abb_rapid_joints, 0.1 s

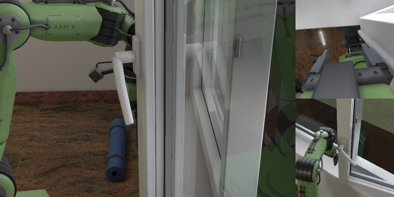R joints -17 7 -1 102 0 70 16, 338 91 1254, 0 0 -100, 0 -100 0, 94. Torso joints 342. Camera 235 -829 1786, 12 89 -44, 99 -14 -1
MoveAbsJ [-16.7,7.5,-1.0,102.3,-0.4,70.2,16.0], vmax, fine, tool0;
g_MoveTo 94.0;
Set_torso [342.1];

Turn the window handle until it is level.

MoveAbsJ [-16.8,7.5,-1.0,102.3,-0.3,70.3,16.0], vmax, fine, tool0;
